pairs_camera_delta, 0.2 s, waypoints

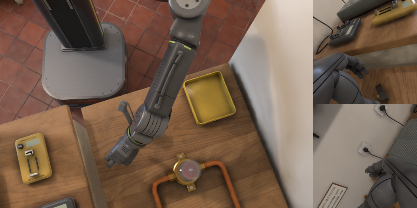R -361 -12 537, 93 35 -7, -34 93 13, 81, tips 13 -10 103, 18 89 104, 3 90 105, -11 90 102, -24 88 86. L -109 132 871, -14 14 98, 62 -76 20, 51, tips 13 -7 105, 20 -71 105, 5 -71 105, -9 -34 55, -19 -34 49. Base. Camera 960, 0 -25 -97

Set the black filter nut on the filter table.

R: position x=+0 y=-1 z=+0 | L: position x=-6 y=-4 z=+1 rotation rx=-7.4 ry=+8.8 rz=-1.7 grip=+1 thumb thumb_x=+0 thumb_y=+0 thumb_z=+0 index index_x=+0 index_y=+0 index_z=+0 middle middle_x=+0 middle_y=+0 middle_z=+0 ring ring_x=+0 ring_y=+0 ring_z=-1 little little_x=+0 little_y=+0 little_z=-1 | base forward=+0 left=+0 turn_left=+0.0
